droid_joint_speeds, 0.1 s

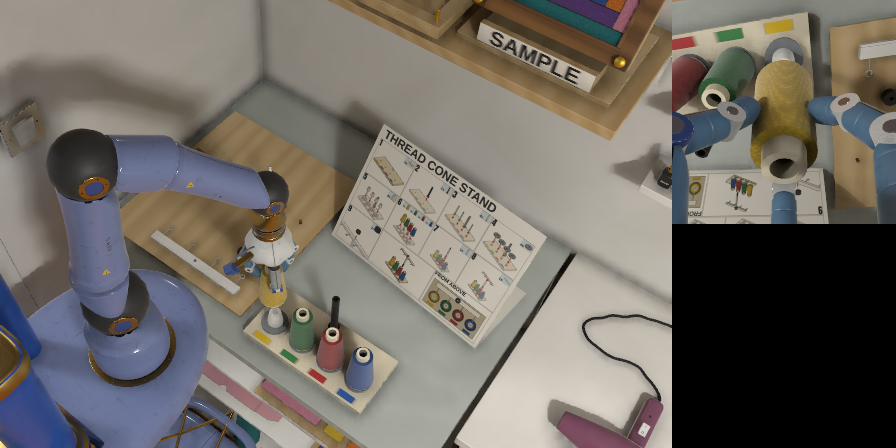R joints 30 -2 3 136 0 46 -78, 314 -128 209, 0 0 -100, 63 78 0, 39, tips 0 -27 146, 23 13 146, -25 14 146. Torso joints 581. Base. Camera -275 -647 1439, 50 32 -80, 59 -81 4

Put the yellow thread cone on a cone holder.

[0.03, 0.14, -0.05, 0.02, 0.12, -0.16, -0.16, 0.83, 0.000, 0.000, 0.000, 0.000, 0.000, 0.000, 0.000, 0.000, 0.000, 0.000, 0.000, 0.000, 0.00]
